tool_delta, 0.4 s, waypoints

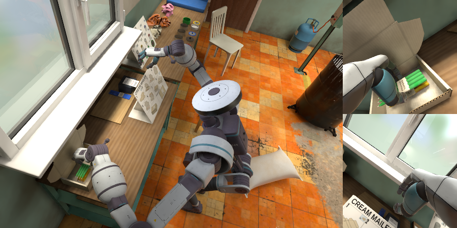R -53 933 1171, -42 91 4, -90 -42 9, 31, tips 22 32 153, 30 84 155, 6 84 155. L -341 1239 601, 1 100 1, 96 -1 -27, 43, tips 21 -23 153, 30 -86 154, 6 -87 154. Base. Camera 1328, 10 77 63, 99 -13 0

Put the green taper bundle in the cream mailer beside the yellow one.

R500500500500500500499t500500500m500500500 L499499540500500500485t502483497i500510498m500506498 B500500500
